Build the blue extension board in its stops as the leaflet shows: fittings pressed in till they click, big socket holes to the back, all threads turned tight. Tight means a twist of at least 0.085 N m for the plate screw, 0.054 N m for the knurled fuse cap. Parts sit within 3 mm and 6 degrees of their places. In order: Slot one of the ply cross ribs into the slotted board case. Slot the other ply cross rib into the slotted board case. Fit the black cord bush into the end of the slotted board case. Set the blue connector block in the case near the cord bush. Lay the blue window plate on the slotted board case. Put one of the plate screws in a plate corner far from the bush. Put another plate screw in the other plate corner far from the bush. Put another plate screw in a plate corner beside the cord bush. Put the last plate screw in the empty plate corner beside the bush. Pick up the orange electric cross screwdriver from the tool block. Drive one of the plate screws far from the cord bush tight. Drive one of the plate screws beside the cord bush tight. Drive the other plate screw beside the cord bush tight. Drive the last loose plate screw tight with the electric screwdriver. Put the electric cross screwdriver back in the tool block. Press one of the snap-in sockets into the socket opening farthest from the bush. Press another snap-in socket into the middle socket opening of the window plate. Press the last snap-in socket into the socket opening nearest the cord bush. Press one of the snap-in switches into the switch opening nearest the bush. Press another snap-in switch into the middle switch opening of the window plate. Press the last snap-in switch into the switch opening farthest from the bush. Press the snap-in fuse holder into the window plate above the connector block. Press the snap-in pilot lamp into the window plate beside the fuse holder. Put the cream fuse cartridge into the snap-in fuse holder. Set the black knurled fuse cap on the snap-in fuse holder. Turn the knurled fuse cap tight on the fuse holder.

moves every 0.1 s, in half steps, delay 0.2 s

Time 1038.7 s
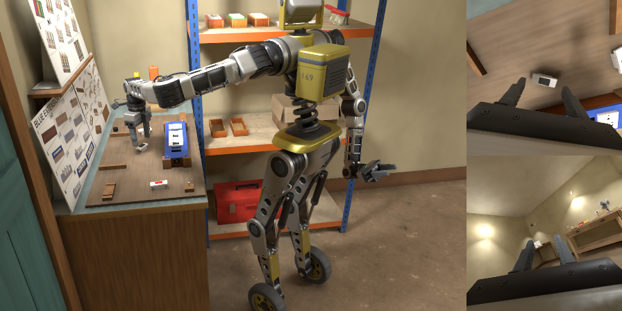C528 R652677556543451424422522441040e627636621 L408650569500600500536500593072e450583512

L500514500
L498526499
L498528499500502500500
L500520500
L500512500
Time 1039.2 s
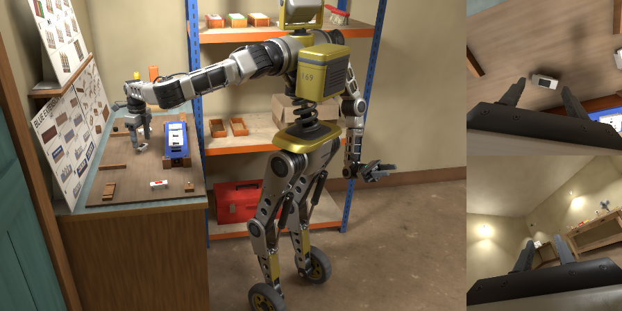C528 R652677556543451424422522441040e627636621 L408653569500600500536500593072e450584512

L499506502
hold
hold
L500500500500500500460
